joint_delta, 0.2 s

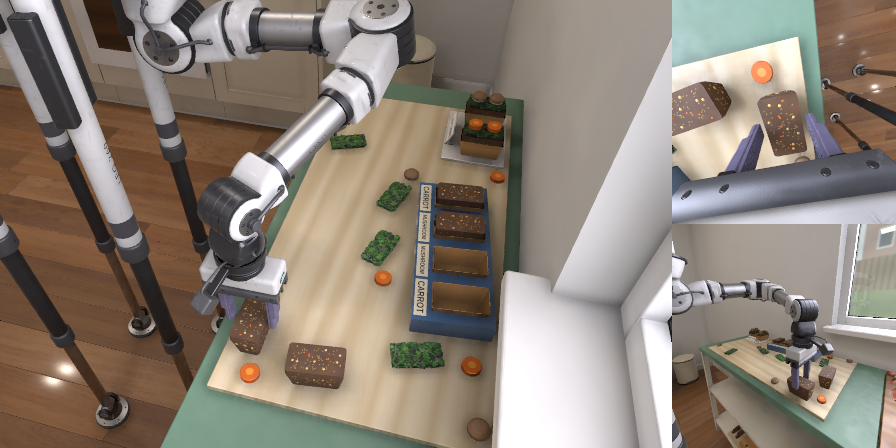R joints 8 98 102 121 89 76 -27, 399 -380 868, 0 0 -100, -98 20 0, 57. Torso joints 654. Base. Camera 547 -846 1545, -3 70 -71, 100 4 0

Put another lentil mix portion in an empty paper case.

R500499501500501499500497 B500500500
